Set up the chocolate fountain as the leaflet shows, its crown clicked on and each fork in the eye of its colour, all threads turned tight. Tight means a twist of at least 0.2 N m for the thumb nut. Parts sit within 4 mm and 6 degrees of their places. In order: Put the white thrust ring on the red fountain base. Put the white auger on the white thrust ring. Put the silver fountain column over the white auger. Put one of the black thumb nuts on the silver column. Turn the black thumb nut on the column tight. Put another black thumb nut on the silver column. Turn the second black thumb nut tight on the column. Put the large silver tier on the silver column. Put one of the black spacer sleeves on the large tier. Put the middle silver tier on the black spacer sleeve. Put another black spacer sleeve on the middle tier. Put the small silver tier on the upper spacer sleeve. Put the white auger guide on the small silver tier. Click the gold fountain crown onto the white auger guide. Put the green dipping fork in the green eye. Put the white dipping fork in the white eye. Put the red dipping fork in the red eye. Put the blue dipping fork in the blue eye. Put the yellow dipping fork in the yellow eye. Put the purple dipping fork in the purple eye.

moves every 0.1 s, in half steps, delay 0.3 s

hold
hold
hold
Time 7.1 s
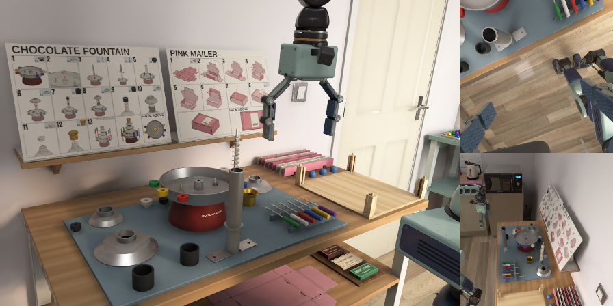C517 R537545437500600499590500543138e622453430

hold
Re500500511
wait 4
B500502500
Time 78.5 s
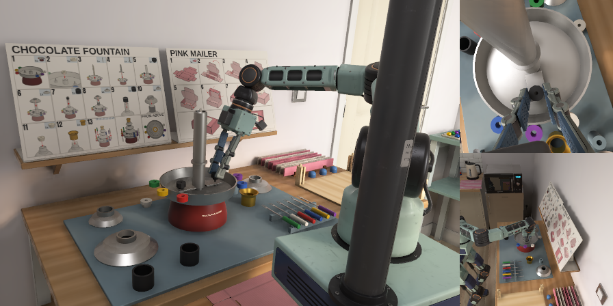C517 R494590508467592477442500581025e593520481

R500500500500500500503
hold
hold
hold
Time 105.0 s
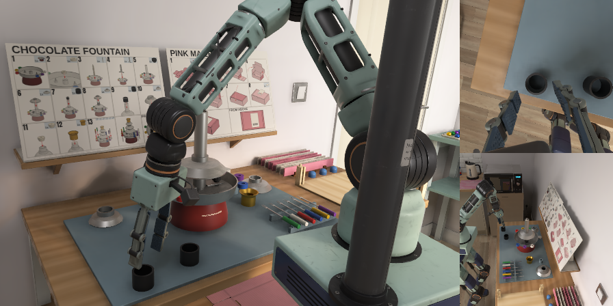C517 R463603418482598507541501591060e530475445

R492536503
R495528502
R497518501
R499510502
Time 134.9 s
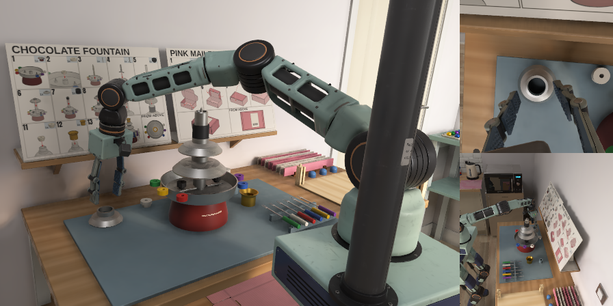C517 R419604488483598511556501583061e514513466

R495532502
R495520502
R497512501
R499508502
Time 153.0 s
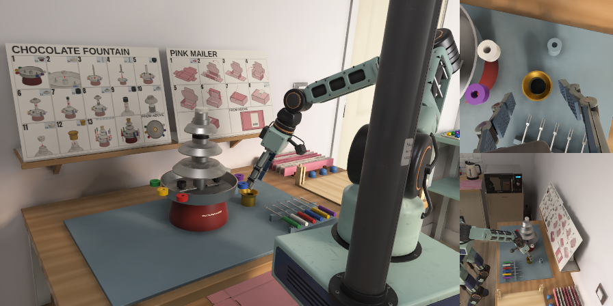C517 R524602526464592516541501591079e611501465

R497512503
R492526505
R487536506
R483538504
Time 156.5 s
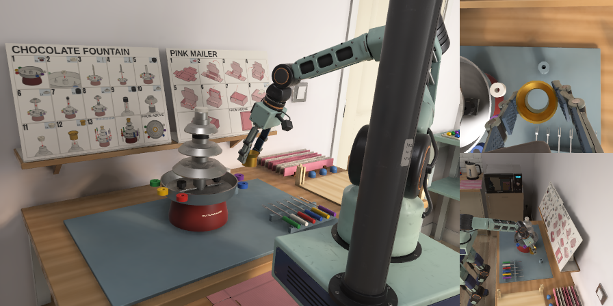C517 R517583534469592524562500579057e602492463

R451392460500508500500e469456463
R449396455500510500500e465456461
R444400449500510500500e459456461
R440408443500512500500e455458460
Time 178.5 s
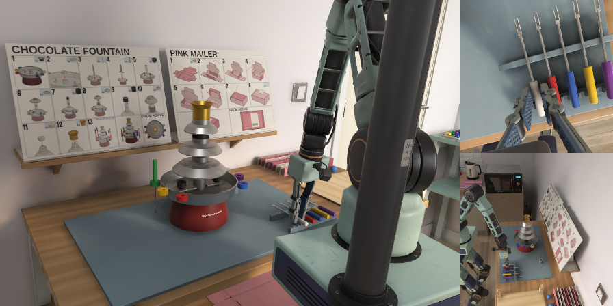C517 R553616495493599509582500557016e561468448

hold
hold
hold
hold
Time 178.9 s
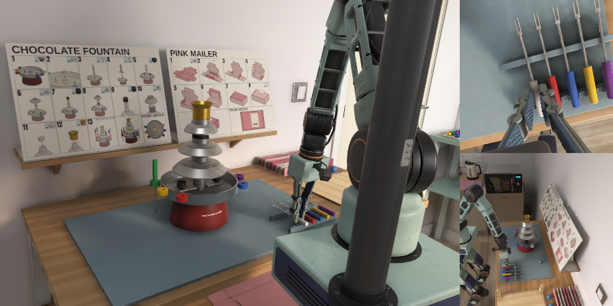C517 R553616494493599509582500557011e561468448

R500482500
R498462499
R493440497493508495500
R487426495485518490500
R478422491475532486500
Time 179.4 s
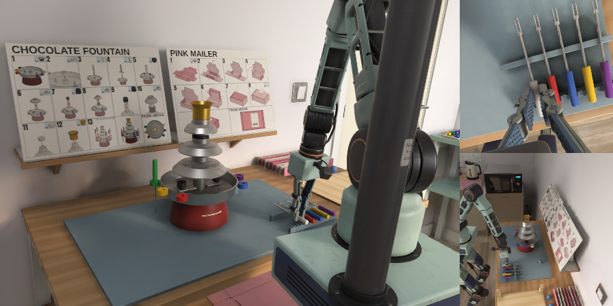C517 R553612495493599509582500557011e561466445

R470426489466542483500
R466434489461546483500
R463438490458546486500
R463440490457548490500
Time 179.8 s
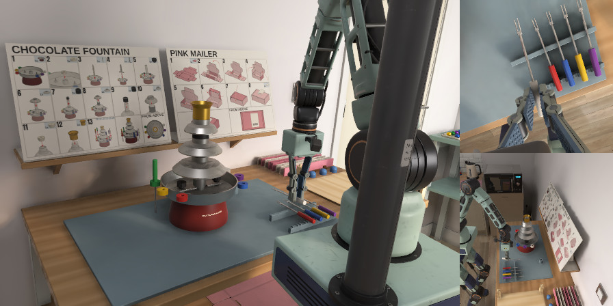C517 R550599493501600497591501542011e555462438

R462442494457548494500
R458444499457548501500
R454444504458548503500
R450446509459548508500
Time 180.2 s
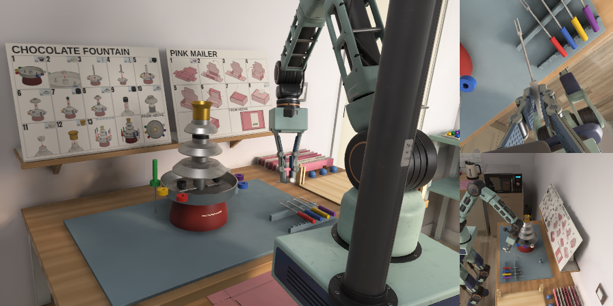C517 R541583491502593462600500505011e547468445

R448450514458548510500
R443456526460548515500
R437460536461548517500
R435460546462550522500
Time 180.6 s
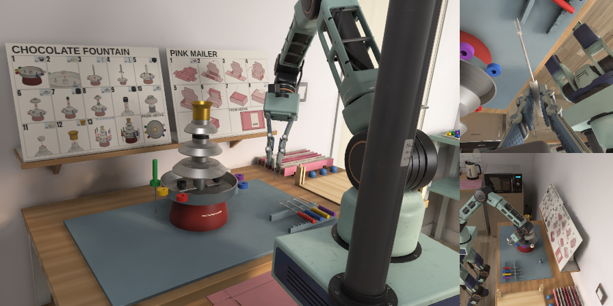C517 R531573492484580442597500474011e547475454

R437464553465550525500
R442464562468550528500e558544545
R447464567469548531500e579540541
R455464579470548534500e578544536
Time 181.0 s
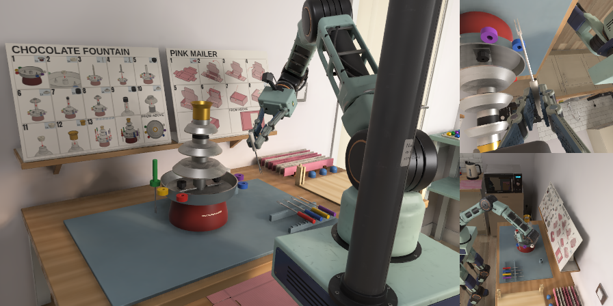C517 R516563502448554434579500439011e552488468

R462470584473546537500
R472494573479540533500
R481520557486530525500
R489530534492518516500
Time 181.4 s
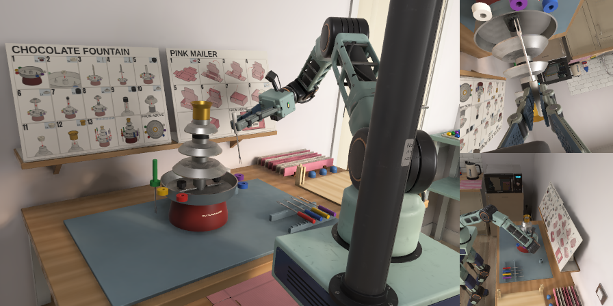C517 R507556516422530445558500418011e563495475

R496530516
R499520502
R498510499
R500506500
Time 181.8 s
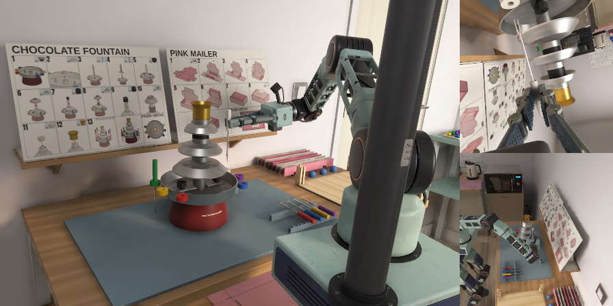C517 R504560526410512458542500409011e569505480

hold
hold
R500500500
hold
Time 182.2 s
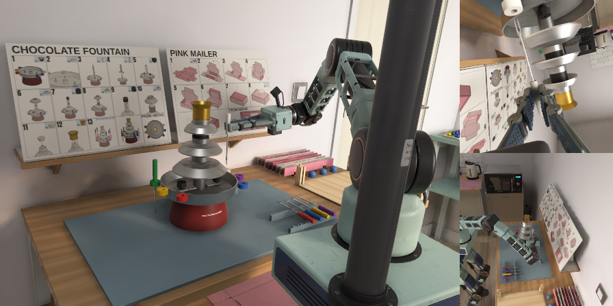C517 R504562526410512458542500409011e569507481

hold
R498508499
R498514499
R500516500499500502500
R500514500
R500514500
R500516500
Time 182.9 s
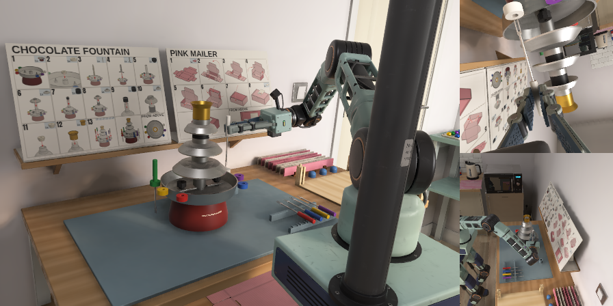C517 R504564526410512458542500409011e569507481

R500532500
R500548500
R500562500
R500568500
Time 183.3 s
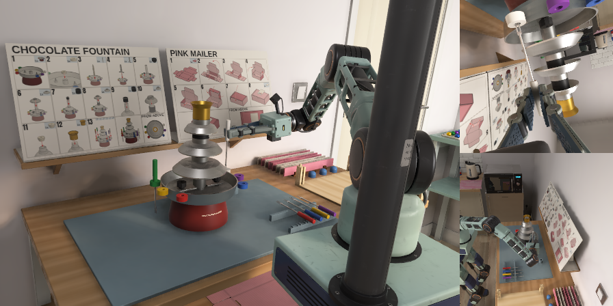C517 R504567526410511458542500409011e569510482

R500566500
R500558500
R500542500
R500526500
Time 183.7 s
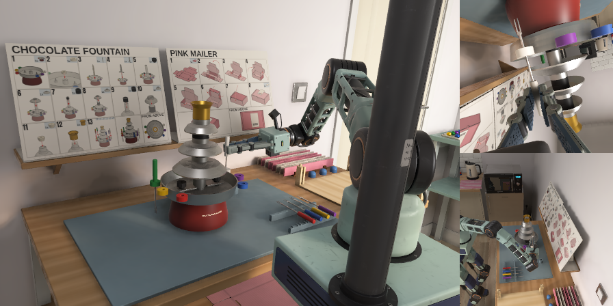C517 R504582526410511458542500409011e570521485

R500514500
R500508500
hold
R500502500500500500510
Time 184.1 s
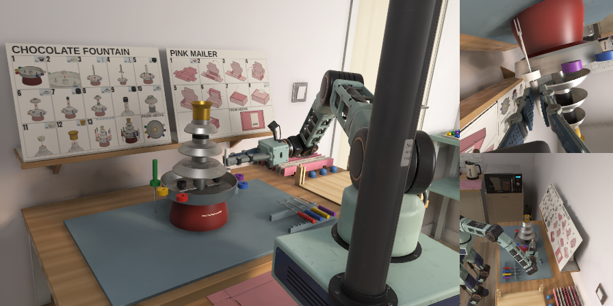C517 R504589526410511458542500409011e569525487

hold
hold
hold
hold
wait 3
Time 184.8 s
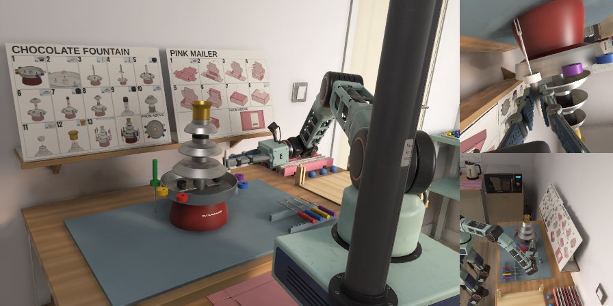C517 R504589526410511458542500409011e570526487

hold
hold
R516498508
R533496515501500498495
R549496512502496494500
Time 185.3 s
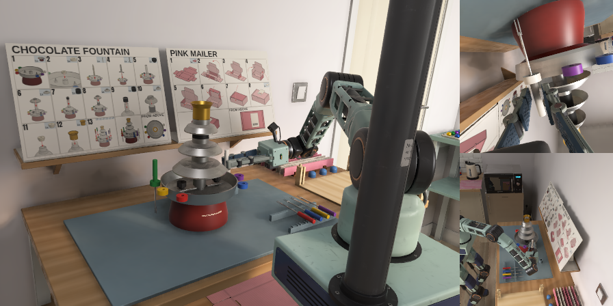C517 R504590526410511458542500409021e569526487

R556498500506488489500
R557506473513474477500
R553512445521462467500
R552518436529454464500
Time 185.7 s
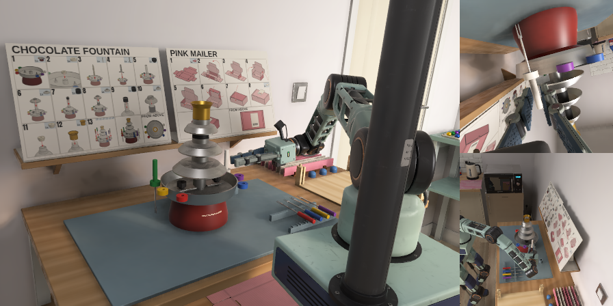C517 R513589528412516455546500411016e573528487

R557522440531450465500
R562524449534450468500e446436478
R565526452535450470500e444432472
R569528458537448476500
